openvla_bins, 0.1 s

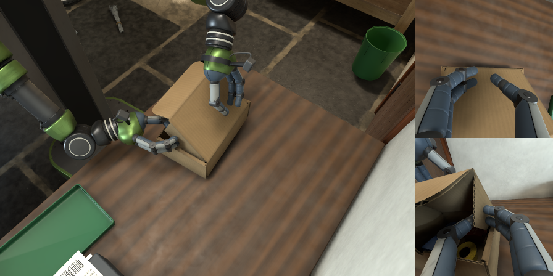R -83 0 744, 96 23 -17, -28 86 -42, 1, tips 0 -10 146, 12 7 145, -12 9 146. L 54 -81 737, 23 75 62, -57 62 -54, 22, tips 0 20 146, 12 -19 146, -12 -19 147. Base. Camera 745, 1 -52 -86

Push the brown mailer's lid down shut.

128 129 128 126 126 128 3 128 128 128 128 128 128 128 128 128 126 128 131 129 128 128 45 128 128 128 128 128 128 128 128 128 128 128 128
